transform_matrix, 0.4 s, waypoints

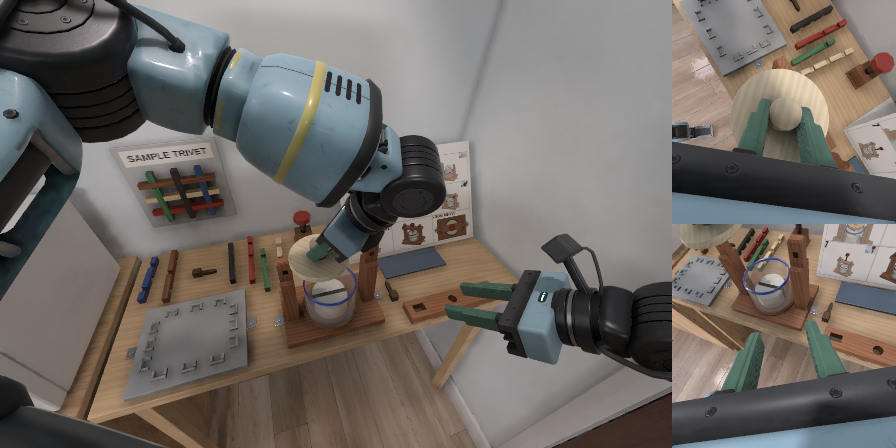R 438 -117 238, 42 71 -57, 87 -50 2, 44. L 471 117 270, 15 58 -80, 97 -23 1, 28. Base. Camera 160 19 591, 75 17 -64, 22 -98 0
right matrix: 0.275 0.867 0.415 0.438 0.505 -0.497 0.706 -0.117 0.818 0.016 -0.574 0.238; gripper: 0.044
left matrix: 0.177 0.973 0.145 0.471 0.779 -0.229 0.584 0.117 0.601 0.010 -0.799 0.270; gripper: 0.028
base: 0.000 0.000 0.000

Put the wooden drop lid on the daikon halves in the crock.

right matrix: 0.273 0.868 0.415 0.438 0.511 -0.497 0.702 -0.116 0.815 0.020 -0.579 0.238
left matrix: 0.496 0.779 0.385 0.493 0.625 -0.628 0.465 0.112 0.603 0.010 -0.798 0.240; gripper: 0.018
